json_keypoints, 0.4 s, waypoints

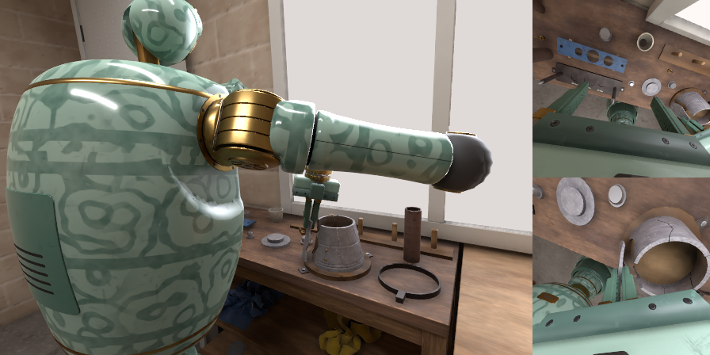R 357 -197 116, -10 18 -98, 47 -86 -21, 5. L 501 125 283, 0 0 -100, 0 -100 0, 110. Base. Camera -249 -481 371, 81 55 -19, 55 -83 -7
{"right": {"points": [368.2, -218.7, 233.0, 350.5, -186.1, 118.2, 362.6, -207.9, 112.9]}, "left": {"points": [500.9, 124.4, 402.6, 500.7, 59.6, 282.5, 500.8, 189.6, 282.7]}, "base": [0.0, 0.0, 0.000]}

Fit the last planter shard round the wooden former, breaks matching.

{"right": {"points": [369.7, -226.1, 227.7, 353.2, -196.5, 112.1, 363.3, -213.3, 108.1]}, "left": {"points": [500.9, 124.4, 402.6, 500.7, 59.6, 282.5, 500.7, 189.6, 282.7]}, "base": [0.0, -0.1, 0.000]}
